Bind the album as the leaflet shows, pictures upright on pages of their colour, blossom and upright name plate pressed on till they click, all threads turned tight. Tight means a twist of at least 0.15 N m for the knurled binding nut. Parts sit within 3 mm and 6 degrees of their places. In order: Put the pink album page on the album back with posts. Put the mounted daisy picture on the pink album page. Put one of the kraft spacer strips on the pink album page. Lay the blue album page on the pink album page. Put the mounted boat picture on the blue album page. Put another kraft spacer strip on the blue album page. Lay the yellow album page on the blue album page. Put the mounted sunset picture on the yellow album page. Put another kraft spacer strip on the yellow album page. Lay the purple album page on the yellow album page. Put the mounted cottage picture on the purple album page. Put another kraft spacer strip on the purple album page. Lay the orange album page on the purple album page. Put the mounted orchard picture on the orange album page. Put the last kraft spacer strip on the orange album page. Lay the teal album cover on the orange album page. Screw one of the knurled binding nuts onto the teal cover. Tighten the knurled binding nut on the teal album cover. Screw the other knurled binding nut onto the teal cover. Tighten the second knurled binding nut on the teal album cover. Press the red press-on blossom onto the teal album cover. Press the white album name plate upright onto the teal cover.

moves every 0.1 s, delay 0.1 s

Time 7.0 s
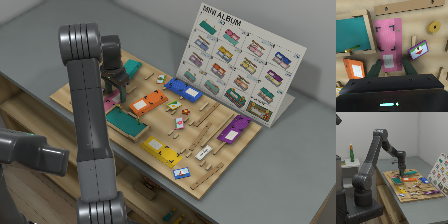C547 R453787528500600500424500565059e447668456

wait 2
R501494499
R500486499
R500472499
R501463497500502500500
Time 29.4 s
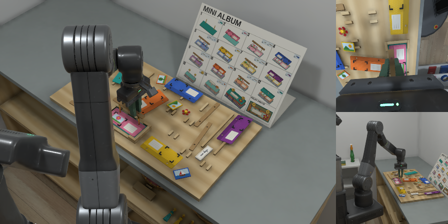C547 R473771493500600499436499423014e457649428

R500505499
R500504499
R500504499
R500506499
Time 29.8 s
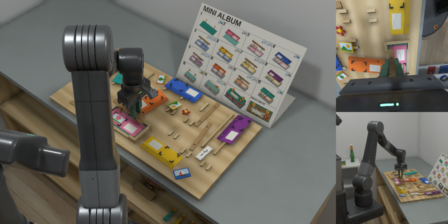C547 R473773493499600499436498423014e458649429

R500510499
R500513499
R500515499
R501516499
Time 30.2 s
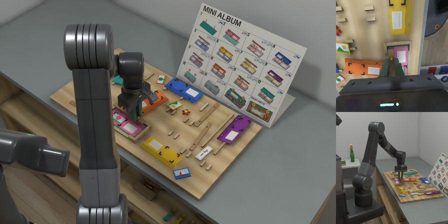C547 R473777493499600499436498423014e458651432

R501513499
R500509499
R500504499
hold
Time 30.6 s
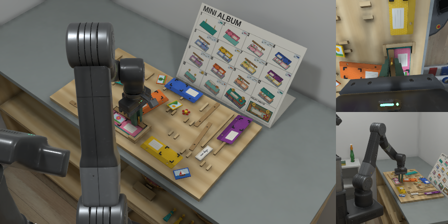C547 R473783493499600499436498423014e458653436

hold
R500499499500500500510
R500499499500500500508
hold
hold
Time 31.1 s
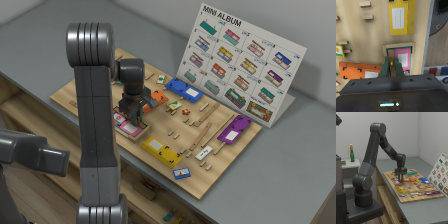C547 R473783493499600498436498423024e458653436

hold
hold
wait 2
R500494499
R500487499
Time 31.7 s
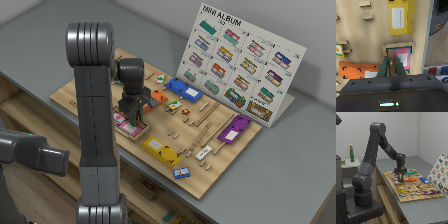C547 R473782493499600498436498423022e458653436

R500475499
R501466499500500500540
R501469499500500500540
R502481501500500500540
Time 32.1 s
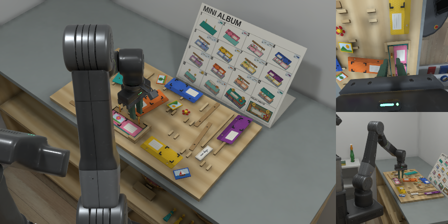C547 R473770493499600499436499423022e458649427

R508492508500500500540
R517497516500500500540
R528501527500500500540
R537505536500500500540
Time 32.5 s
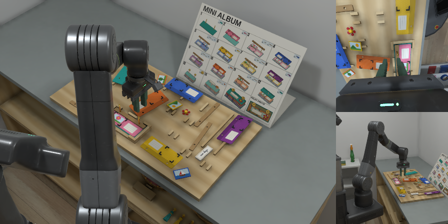C547 R478768498499600499436498423037e459649429

R543510542501500499520
R545515544
R544517544
R544518543
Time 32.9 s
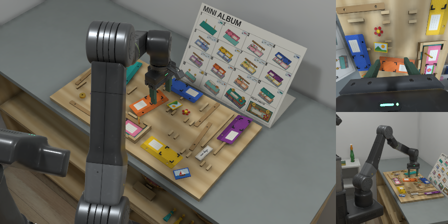C547 R499774519500600499436499423068e470662449

R540517539
R535514534502499499500
R523509523
R513504512
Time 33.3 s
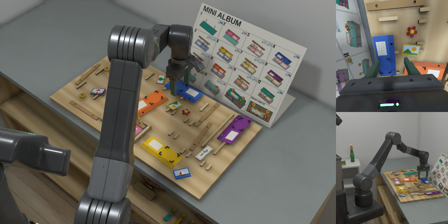C547 R513780532500600500437500423068e477673459

R505500505
hold
hold
hold
hold
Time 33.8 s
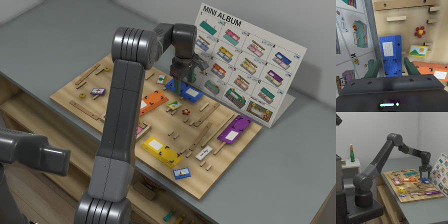C547 R515781534501600500437501422068e479676462

hold
R499499499
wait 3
R500502500
R500505500
R499507499
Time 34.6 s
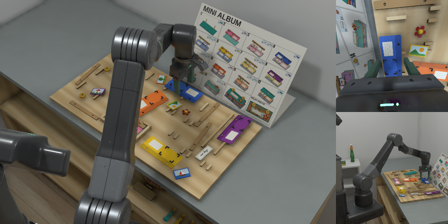C547 R515782535501600500437501422068e479676462

R499507499
R500505499
R500504499
hold
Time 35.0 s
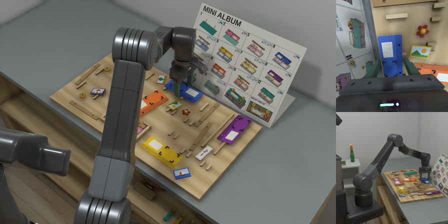C547 R515784535501600500437501422068e479677463

hold
R500499499500500500485
hold
hold
hold
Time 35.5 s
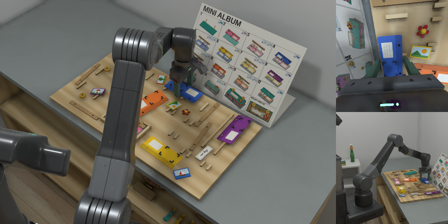C547 R515785535501600500437501422060e479678463

hold
hold
R500499499500500500492
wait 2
R499494499
R498486499500502500500
R494474495500509500500
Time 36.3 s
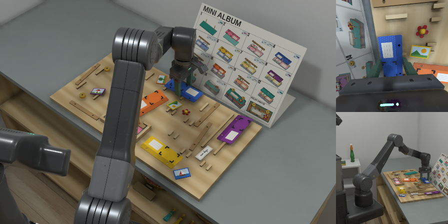C547 R514783534500600500437500423059e479677463

R489465491500518500500
R482469485500531500500
R476481481500541501500
R473491479500546501500
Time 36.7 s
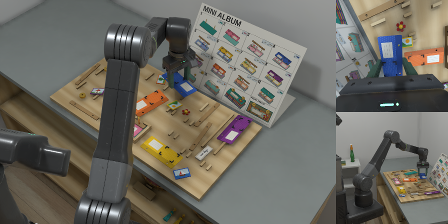C547 R507771529500600500410501457059e474667454

R473496477500548500500
R472499477500549500500
R472499477500549501500
R472499477500549501500
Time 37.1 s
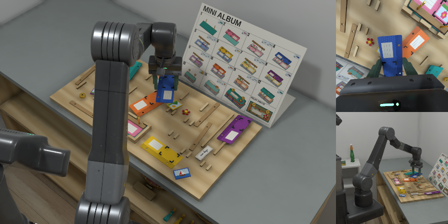C547 R495770520500600500404500527059e468660447

R472499477500550501500
R472500477500550501500
R472499477500549501500
R473499477500549500500
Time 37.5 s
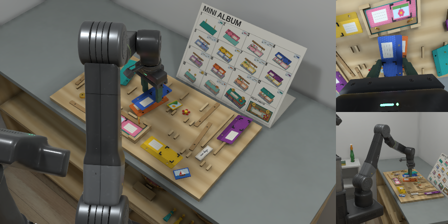C547 R485770511500600500439500579059e463656441

R473499477500550500500
R472500477500550501500
R472499478500549501500
R474499478500547501500
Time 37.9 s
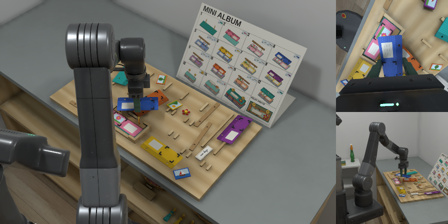C547 R473770502500600500508500600059e458652434

R476499480500543500500
R482499484500533500500
R488499490500521501500
R495500495500510501500
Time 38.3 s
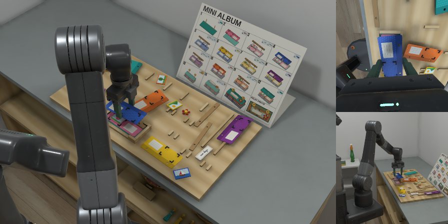C547 R463770495500600501562500579059e454648427

R499500498500504500500
R500499499
hold
hold
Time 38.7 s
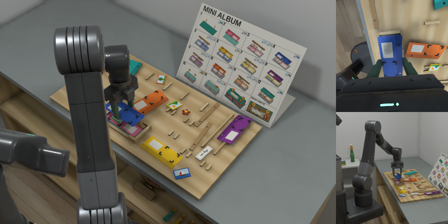C547 R463770494500600500564500577059e454648426

hold
R501502499
R501505499
R500506499
R500505499
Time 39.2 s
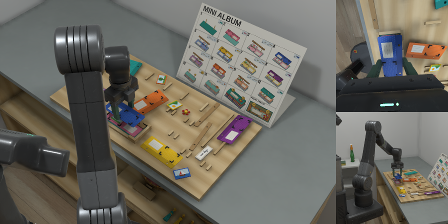C547 R463771494500600500564500577059e453649428

R500505499
R500506499
R500509499
R500512499
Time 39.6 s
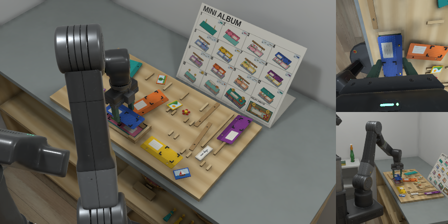C547 R463774494500600500564500577059e453649429

R501514499
R500515499
R500512499
R500507499
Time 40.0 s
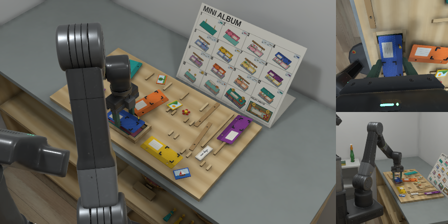C547 R463780494500600500564500577059e453652433

R500504499
hold
hold
hold
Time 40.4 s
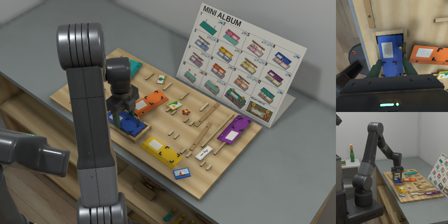C547 R463782494500600501564500577059e453652435

R501500499499499500510
R501500499499499500508
hold
hold
hold
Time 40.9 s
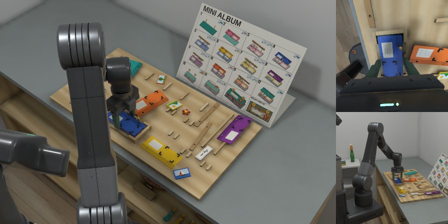C547 R463782494499600500564501577067e453653435

hold
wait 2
R500494499
R500487499
R503476496501499500500
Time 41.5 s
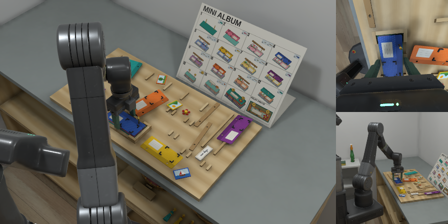C547 R463781494500600500564501577067e453652434

R507468492501496500475
R517472481500490500500
R527483470500485500500
R536495461500481500500
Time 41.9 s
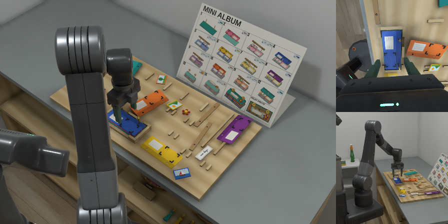C547 R468769489500600500555500583067e457646421

R541502456500478500500
R543508453499476499500
R543511453500476499500
R543513453500476499500
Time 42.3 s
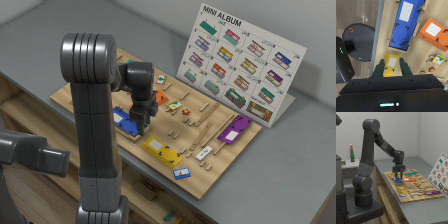C547 R485771470499600500525500597042e463643412

R543514453500476499500
R542514455500477499500
R539513458499478499500
R530512467499483499500
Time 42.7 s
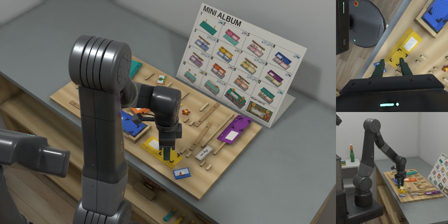C547 R503777451499600501491499600042e470643409

R521510478500489499500
R511507488500494499500
R504504496
hold
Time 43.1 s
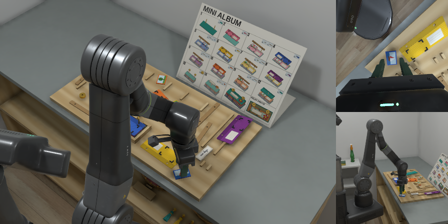C547 R510780442499600501476499597042e473643409

R500500500
hold
hold
R500504500
R500508500
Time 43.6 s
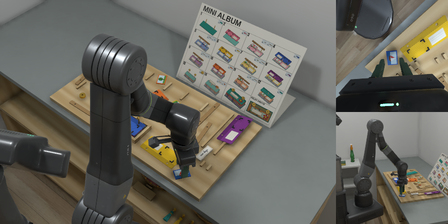C547 R510781442500600501476499597042e474644410

R499510500
R499510500
R500508499
R500506499
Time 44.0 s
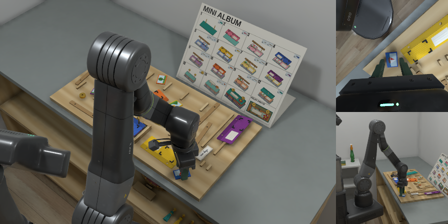C547 R510785442500600501476499597042e476645414

hold
hold
hold
R500500500499500500487
